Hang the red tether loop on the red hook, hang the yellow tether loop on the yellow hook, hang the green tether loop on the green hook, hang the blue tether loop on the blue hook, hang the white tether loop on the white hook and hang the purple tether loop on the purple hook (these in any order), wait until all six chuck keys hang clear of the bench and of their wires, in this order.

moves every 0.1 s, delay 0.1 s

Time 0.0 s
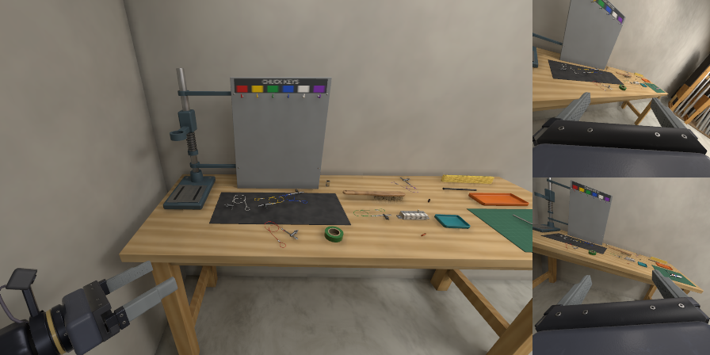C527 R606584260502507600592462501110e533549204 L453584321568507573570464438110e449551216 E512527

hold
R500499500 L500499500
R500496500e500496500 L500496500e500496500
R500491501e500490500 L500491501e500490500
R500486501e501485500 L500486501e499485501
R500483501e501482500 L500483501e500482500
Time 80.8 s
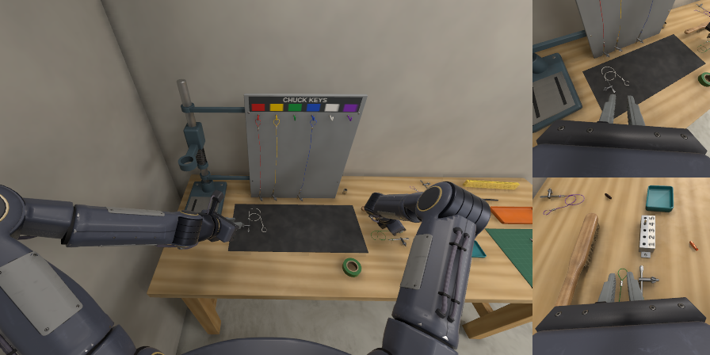C544 R632692379565575512518500402020e592589320 L476655359539572557582500443020e400564294 E500544

R498505500
R499505500
R500505499
R500505499
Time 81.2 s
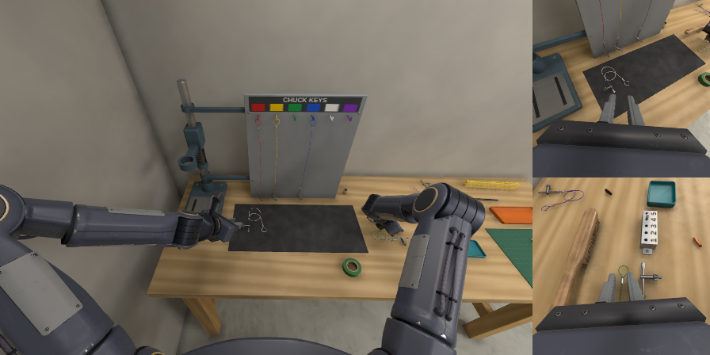C544 R631695379565575512518500402020e591590321 L476655359539572557582500443020e400564294 E500544

R500505499
R500505499
R500499499
hold
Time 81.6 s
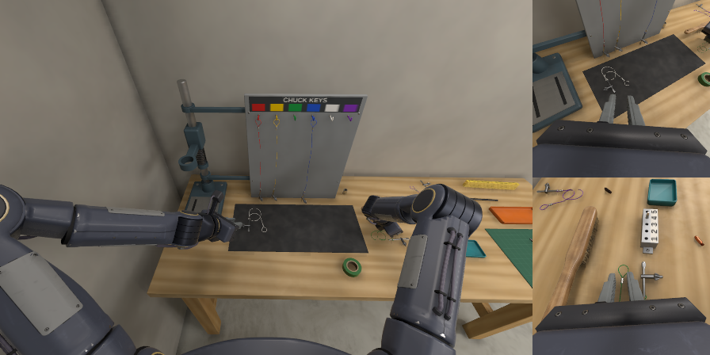C543 R631696380565575512518500402020e591592322 L476655359540572557582500443020e400564294 E500544

hold
hold
hold
hold
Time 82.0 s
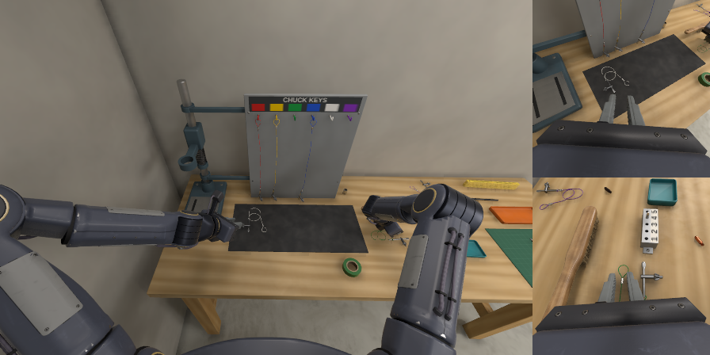C544 R631696379565575512518500402020e591591322 L476655359539572557582500443020e400564294 E500544

R499499499500500500480
hold
hold
hold
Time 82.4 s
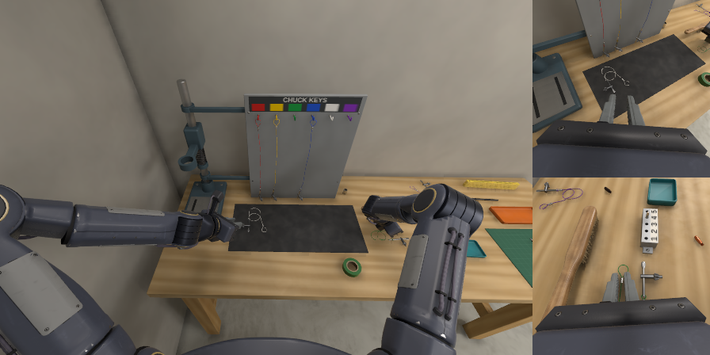C544 R631696379565575512518500402006e591591322 L476655359539572557582500443020e400564294 E500544

hold
hold
hold
hold
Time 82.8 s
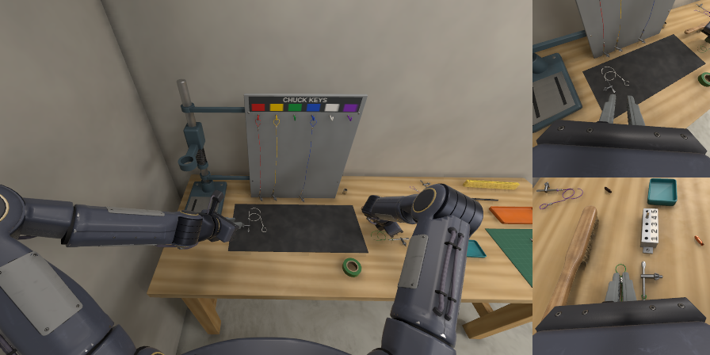C544 R631696379565575512518500402005e591591322 L476655359539572557582500443020e400564294 E500544

hold
hold
hold
hold
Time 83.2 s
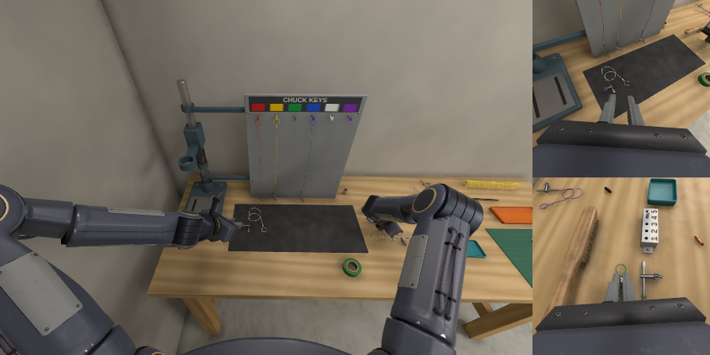C544 R631696379565575512518500402005e591591322 L476655359539572557582500443020e400564294 E500544

hold
R500492499
R501484499
R503472497500498500500
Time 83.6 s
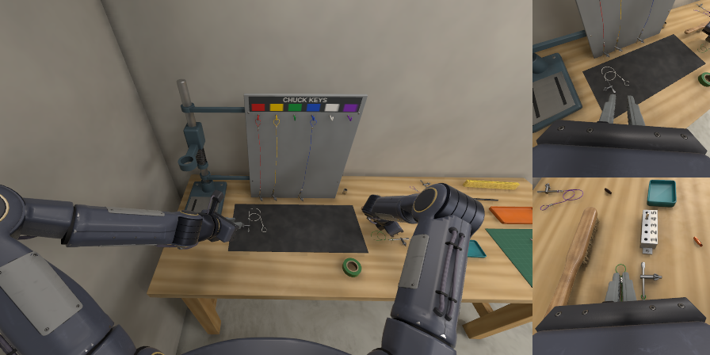C544 R631694379565575512518500402005e591591321 L476655358539572557582500443020e400564294 E500544

R505463495500497500500
R509453493500494500500
R511448492500493500500
R513445491500491500500
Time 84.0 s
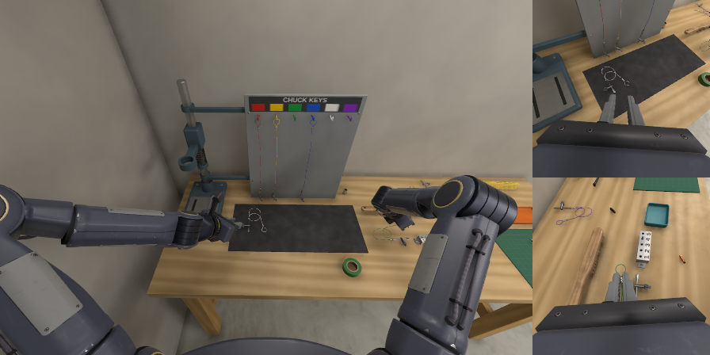C544 R634678378564575516524500403005e593579315 L476655359539572557582500443020e400564294 E500544

R513443491500489500500
R513443491500488500500
R511443493500488500500
R507442495500488500500
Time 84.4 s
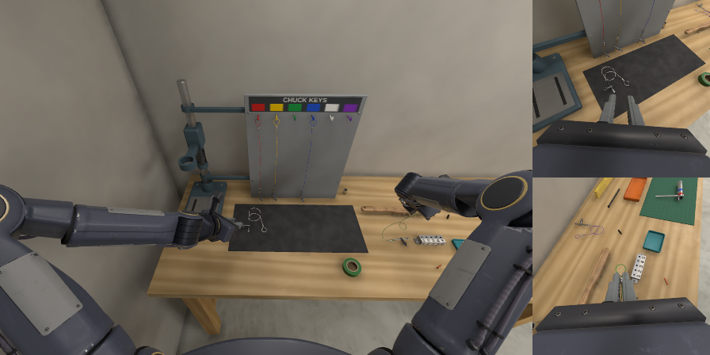C543 R639655375561575526539500408005e595563301 L476655359539572557582500443020e400564294 E500544

R504442497500488500500
R501442499500488500500
R499444501500488500500
R496444503500488500500
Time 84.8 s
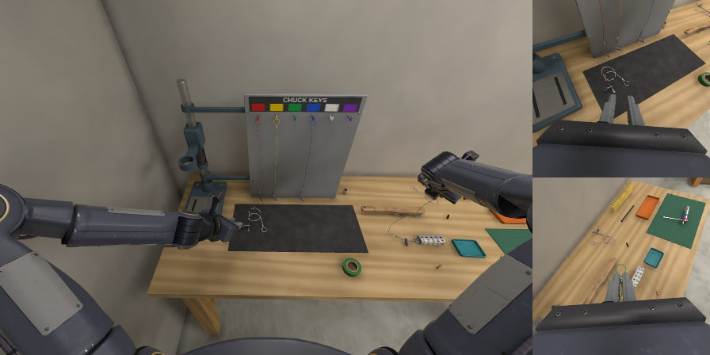C543 R641632374555575536554500416005e595553286 L476655359539572557582500443020e400564294 E500544

R492447504500488500500
R489450504500488500500
R485452504500488500500
R481456505500488500500
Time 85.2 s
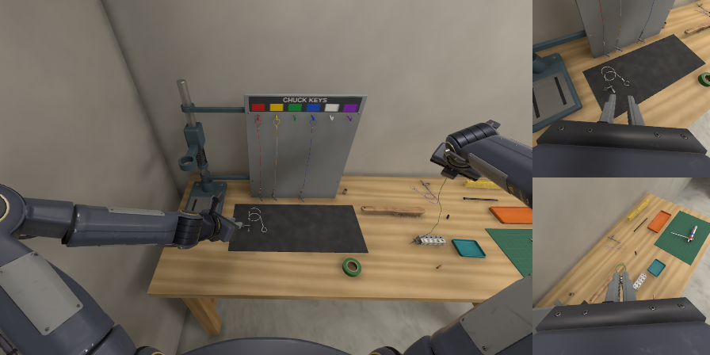C543 R637611376548575545568500427005e593547276 L476655359539572557582500443020e400564294 E500544

R478461506500488500500
R474466507500488500500
R470471508500488500500
R465477509500488500500
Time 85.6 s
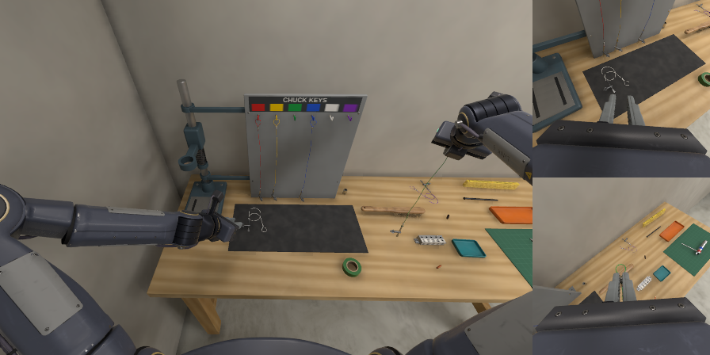C543 R628595379540575552579500439005e591544271 L476655359539572557582500443020e400564294 E500544

R462482509500488500500
R459489510500488500500
R456493511500488500500
R452497511500488500500
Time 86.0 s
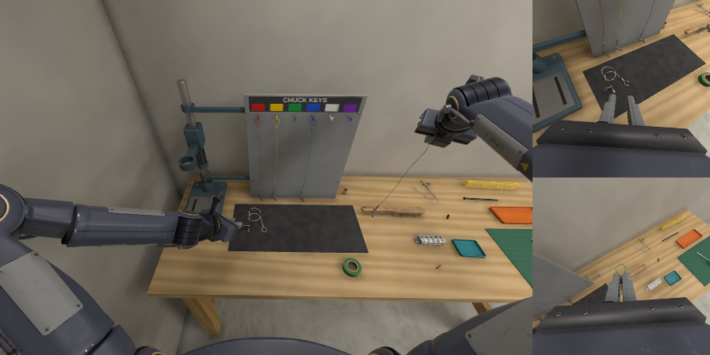C543 R612589383531575558589500454005e589543270 L476655359539572557582500443020e400564294 E500544

R449498512500488500500
R448499512500488501500
R446499512500487501500
R447499512501487500500
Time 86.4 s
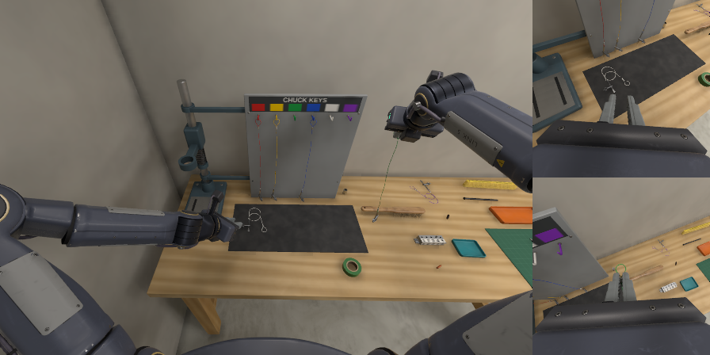C543 R591589388520576562595500469005e588543273 L476655359539572557582500443020e400564294 E500544

R448499511501488500500
R447500511500488500500
R449499511500488500500
R447499511501489500500
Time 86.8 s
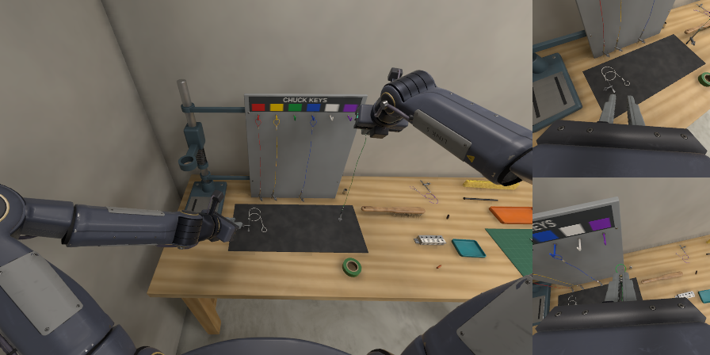C543 R569589393509575565599500487005e586544279 L476655359539572557582500443020e400564294 E500544

R450499510503492500500
R452499509504494500500
R455499508504495500500
R460498507506497500500
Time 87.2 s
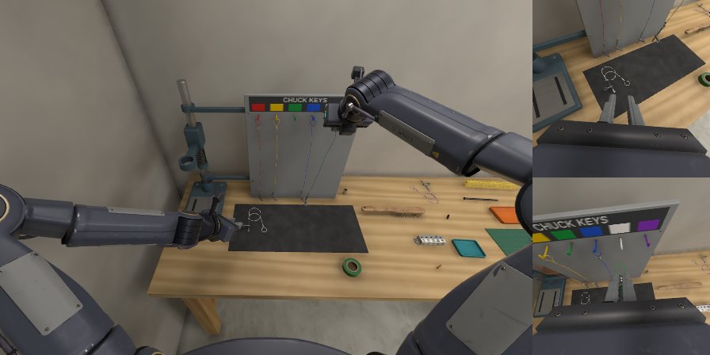C543 R549589398502573568600500498005e583546286 L476655359539572557582500443020e400564294 E500544

R464498506508499500500
R469499504510500500500
R471499503512500500500
R476498504513500500500
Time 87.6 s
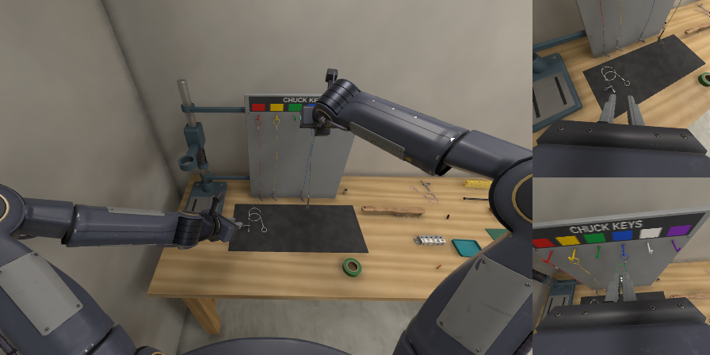C544 R534589400501564576600500499005e578546290 L476655359539572557582500443020e400564294 E500544

R478498505513500500500
R483499507513500500500
R486500509514500500500
R490501511516500500500
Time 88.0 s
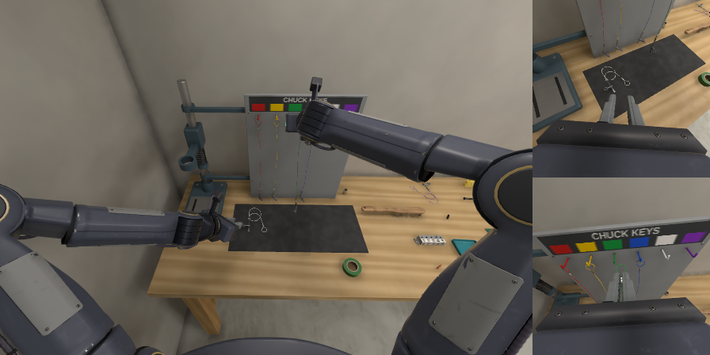C543 R526588403501549587600500499005e573545291 L476655359539572557582500443020e400564294 E500544

R493503512516500500500
R497504511515500500500
R500505511514500500500
R501507508514500500500
